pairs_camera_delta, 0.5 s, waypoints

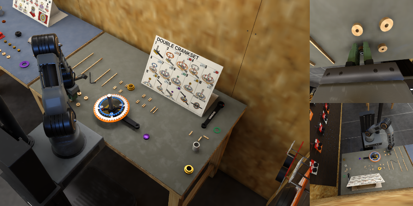R -463 -37 1637, 0 63 78, 80 47 -38, 13. Base. Camera 1273, 0 -63 -78

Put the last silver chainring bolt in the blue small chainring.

position x=+0 y=+0 z=+0 rotation rx=+0.1 ry=+0.0 rz=+0.0 grip=-13 | base forward=+0 left=+0 turn_left=+0.0
